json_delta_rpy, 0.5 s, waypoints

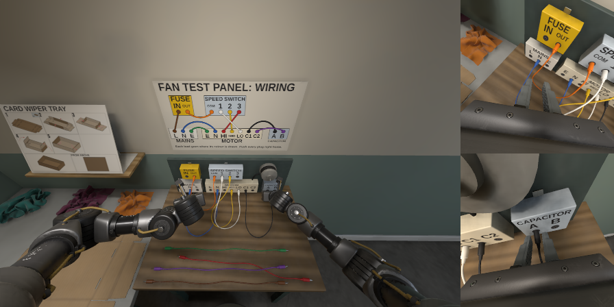R 645 -213 929, 71 0 -71, -1 -100 -1, 21. L 529 179 1053, 67 25 -70, 34 -94 -1, 21. Base. Head 0 40. Camera 135 0 1642, 77 0 -64, 0 -100 0

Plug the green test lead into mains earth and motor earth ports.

{"right": {"position": {"x": -93.4, "y": 1.4, "z": 124.4}, "rotation": {"roll": 0.0, "pitch": -0.1, "yaw": 0.0}}, "left": {"position": {"x": -0.1, "y": 0.3, "z": 0.0}}}
